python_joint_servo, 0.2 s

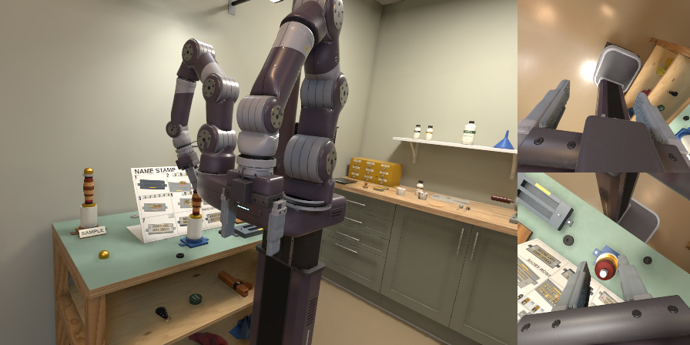R joints 82 -1 35 132 -24 36 -14, 26 -337 1097, -29 29 -91, 71 70 0, 41. L joints 11 -12 29 130 0 33 0, 274 232 1147, -1 0 -100, 20 -98 0, 94. Torso joints 862. Base. Camera 627 600 1363, -69 -70 -18, -72 68 10
right.servo_j([1.432, -0.011, 0.609, 2.302, -0.427, 0.628, -0.245])
right.gripper.move(0.041)
left.servo_j([0.197, -0.207, 0.512, 2.277, -0.007, 0.569, 0.007])
left.gripper.move(0.094)
torso.move(0.862)
base.move(0.000, 0.000, 0.000)

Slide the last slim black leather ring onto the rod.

right.servo_j([1.387, -0.013, 0.535, 2.279, -0.339, 0.725, -0.308])
right.gripper.move(0.045)
left.servo_j([0.196, -0.207, 0.512, 2.277, -0.007, 0.570, 0.008])
